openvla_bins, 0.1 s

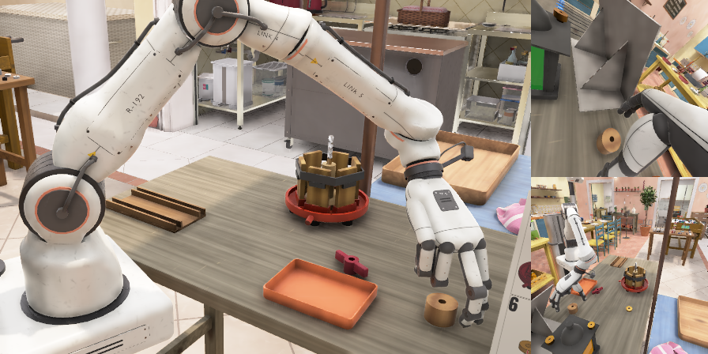R 312 195 946, -3 93 37, 28 37 -89, 130, tips 22 -10 176, 34 140 178, 9 143 178, -14 57 94, -31 55 85. Base. Camera 589, 2 -93 -37

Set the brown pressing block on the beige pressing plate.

128 128 128 128 128 128 205 128 133 128 128 125 128 128 124 128 128 128 128 128 128 128 128 128 128
